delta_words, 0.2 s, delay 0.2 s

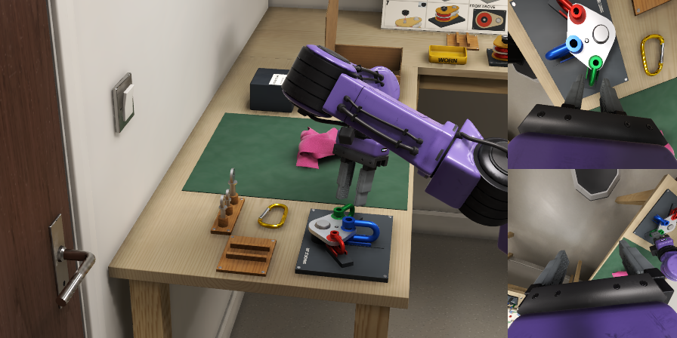R 512 488 1452, 0 100 0, -89 0 -47, 94. L 187 773 1429, -17 97 -18, -73 0 68, 32. Camera 839, 0 45 89, 100 0 0

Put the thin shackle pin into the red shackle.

R near 1 L left 45 up 63 away 6 tipaway 2 ccw 6 tipright 2
